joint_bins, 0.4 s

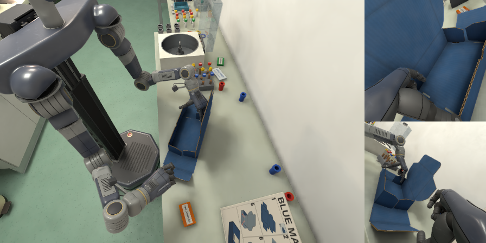R joints 38 31 0 81 71 -106 -72, 487 -282 143, 25 43 -87, 43 75 50, 34, tips 15 13 110, 16 81 110, 7 44 74, -10 40 66, -21 39 60. L joints 11 22 -12 90 30 -81 -30, 521 119 47, -1 -10 -99, -80 60 -5, 88, tips 68 32 100, 21 -98 125, 6 -44 74, -10 -40 66, -21 -39 60. Torso joints 579. Base. Camera 604 -476 838, -15 55 -82, 97 26 0

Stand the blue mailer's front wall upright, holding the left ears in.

128 128 128 128 128 128 128 92 128 128 128 128 128 128 128 128 128 128 128 128 128 128 128 128 128 128 128 128 128 128 197 126 125 130 128 128 128 128 128 128 128 128 128 128 128 128 128 128 128 128
